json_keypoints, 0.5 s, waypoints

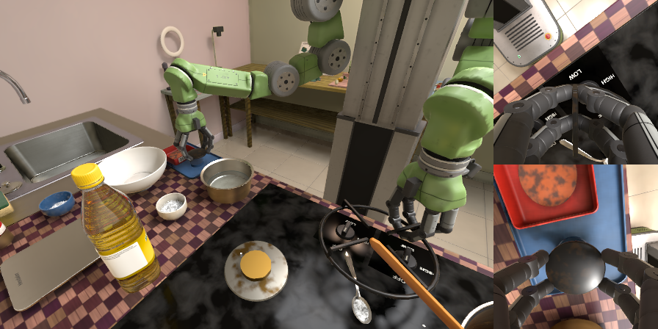R 425 -413 47, 0 1 -100, -99 14 0, 55, tips 19 -36 147, 18 35 147, -18 33 146, -18 -33 146. L 369 211 72, -4 3 -100, 55 84 0, 0, tips 19 6 146, 18 -9 146, -18 -5 145, -18 5 146. Base. Camera 797 192 444, -59 -58 -56, -68 74 -5
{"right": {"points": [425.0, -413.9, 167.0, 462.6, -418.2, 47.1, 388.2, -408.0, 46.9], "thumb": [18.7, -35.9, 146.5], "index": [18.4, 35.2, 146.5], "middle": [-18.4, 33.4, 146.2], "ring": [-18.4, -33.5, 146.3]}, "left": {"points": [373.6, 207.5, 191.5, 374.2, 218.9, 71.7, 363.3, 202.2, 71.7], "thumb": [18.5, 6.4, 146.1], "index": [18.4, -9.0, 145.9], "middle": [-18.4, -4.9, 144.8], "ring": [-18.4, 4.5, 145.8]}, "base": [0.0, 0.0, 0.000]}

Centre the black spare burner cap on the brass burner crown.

{"right": {"points": [464.2, -328.9, 227.0, 493.7, -333.3, 106.9, 433.9, -325.0, 107.1], "thumb": [18.5, -27.4, 145.0], "index": [18.4, 21.8, 143.9], "middle": [-18.4, 21.2, 143.7], "ring": [-18.4, -21.2, 143.7]}, "left": {"points": [373.0, 208.3, 192.1, 374.1, 219.3, 72.2, 363.1, 202.6, 72.2], "thumb": [18.4, -16.8, 132.5], "index": [20.4, 24.0, 125.9], "middle": [-18.4, 24.3, 125.6], "ring": [-18.4, -25.7, 124.9]}, "base": [0.1, 0.2, 0.000]}
